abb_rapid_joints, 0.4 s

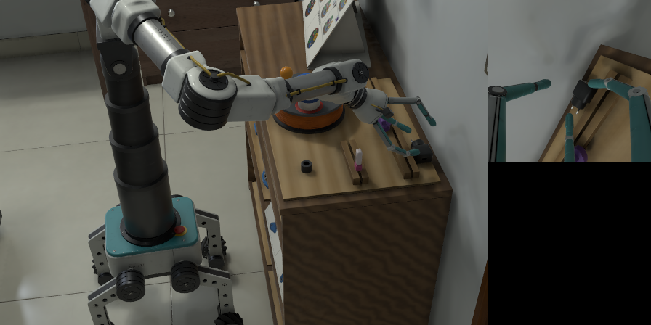R joints 55 65 -70 92 -142 38 55, 703 -376 86, 77 -2 -64, -63 11 -76, 75, tips 0 -44 199, 38 22 200, -38 22 200. Torso joints 447. Base. Camera 113 -1674 1174, 9 76 -64, 99 -16 -5
MoveAbsJ [55.3,64.5,-70.2,92.3,-142.1,37.8,55.0], vmax, fine, tool0;
g_MoveTo 75.4;
Set_thumb [0.0,-44.1,199.2];
Set_index [38.0,22.1,199.7];
Set_middle [-38.4,21.9,199.6];
Set_torso [446.7];
Set_base [0.0,0.0,0.0];

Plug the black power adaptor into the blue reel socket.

MoveAbsJ [55.3,63.1,-71.0,89.2,-140.7,35.4,52.4], vmax, fine, tool0;
g_MoveTo 76.0;
Set_thumb [0.0,-44.3,199.3];
Set_index [38.2,22.4,199.7];
Set_middle [-38.7,22.6,199.6];
Set_base [0.0,0.1,0.0];
